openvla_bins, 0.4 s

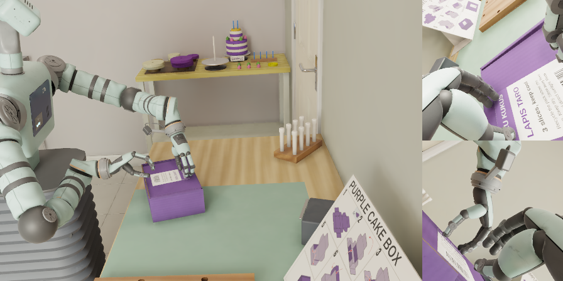R -188 91 1388, 86 47 20, 50 -83 -25, 16, tips 13 25 104, 18 54 105, 3 53 106. L -85 93 1418, 9 92 39, -51 -29 81, 40, tips 12 -14 104, 18 -66 106, 3 -66 105. Base. Camera 1533, -8 -91 -40

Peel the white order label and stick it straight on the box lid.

129 128 128 128 128 128 50 128 128 128 128 128 128 128 128 128 128 128 128 128 128 128 140 129 129 128 128 128 128 128 127 128 128 128 128
